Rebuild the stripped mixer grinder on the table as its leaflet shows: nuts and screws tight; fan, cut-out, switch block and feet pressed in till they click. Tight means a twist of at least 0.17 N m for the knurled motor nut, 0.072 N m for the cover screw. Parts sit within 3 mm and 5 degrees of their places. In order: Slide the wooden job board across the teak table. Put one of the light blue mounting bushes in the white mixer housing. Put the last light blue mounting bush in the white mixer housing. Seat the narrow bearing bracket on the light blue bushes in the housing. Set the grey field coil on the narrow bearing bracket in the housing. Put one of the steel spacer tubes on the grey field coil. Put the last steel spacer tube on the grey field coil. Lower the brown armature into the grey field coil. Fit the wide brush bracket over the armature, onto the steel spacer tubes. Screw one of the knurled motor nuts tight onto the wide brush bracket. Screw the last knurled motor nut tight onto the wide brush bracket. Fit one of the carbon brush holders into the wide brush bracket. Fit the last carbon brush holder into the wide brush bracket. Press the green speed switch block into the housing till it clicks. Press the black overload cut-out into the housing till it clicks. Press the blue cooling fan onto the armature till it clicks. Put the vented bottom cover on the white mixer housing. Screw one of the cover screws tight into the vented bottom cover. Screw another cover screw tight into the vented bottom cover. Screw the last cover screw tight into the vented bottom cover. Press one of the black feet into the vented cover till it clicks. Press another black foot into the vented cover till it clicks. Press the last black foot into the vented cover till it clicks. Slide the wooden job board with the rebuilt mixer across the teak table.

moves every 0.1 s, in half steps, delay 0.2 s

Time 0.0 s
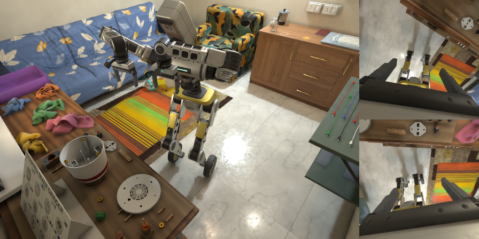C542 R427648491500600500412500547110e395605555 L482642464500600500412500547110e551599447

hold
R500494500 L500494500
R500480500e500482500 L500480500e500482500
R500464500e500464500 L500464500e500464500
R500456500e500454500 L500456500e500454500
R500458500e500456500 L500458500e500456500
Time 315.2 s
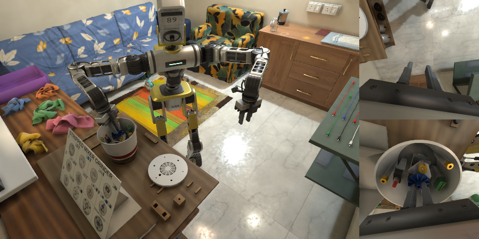C542 R417683435524597491533501594014e362632499 L574671434500600499591501542032e602621501

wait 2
R498510501
R498500501500500500510
R500498500500500500508
R501498502
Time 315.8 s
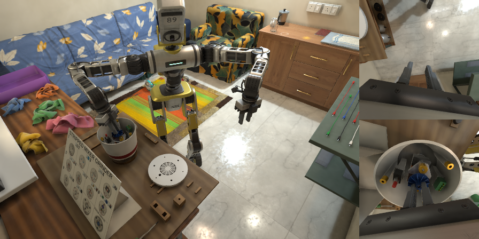C542 R417684435524597491533500595014e362632499 L574672434500600500591501542032e602621501

hold
hold
hold
hold
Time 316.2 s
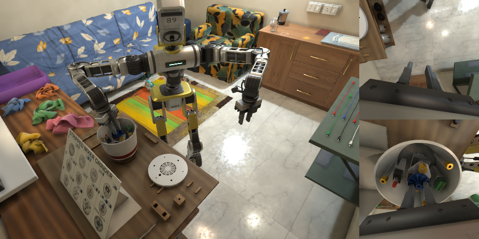C542 R417683435524597491533500595022e362632499 L574671434500600500591500542032e602621501

hold
R500490500
R504480499
R527478494501500502500
R553480488501500504500
R575478482502500506500
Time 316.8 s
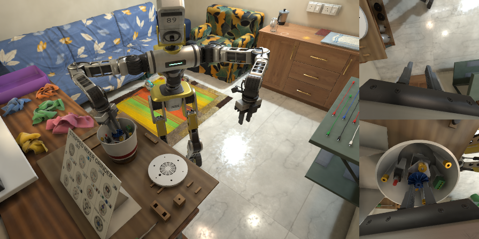C542 R418681435524597491533500594022e362632499 L574671434500600500591500542032e602621501

R590474479502500506500
R597474479502500506500e549494401 Le500500500
R597478479502500506500
R599482478502500506500
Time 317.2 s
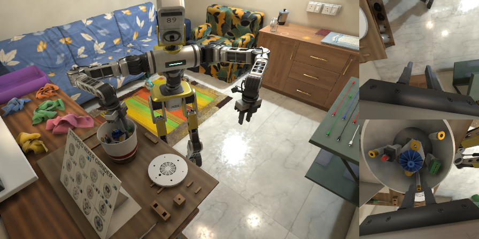C542 R435676431520598493533500595022e370632478 L574671434500600500591500542032e602621501

R600486480502500506500
R602490479502500506500
R599494478502500506500
R599498478503500508500
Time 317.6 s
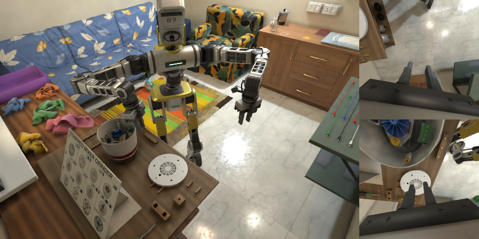C542 R454672428516599494533500595022e382631463 L574671434500600500591500542032e602621501

R600500480503500508500e601482443
R602500479502500506500e599482454
R600498480501500504500e600490463
R600500480502500506500
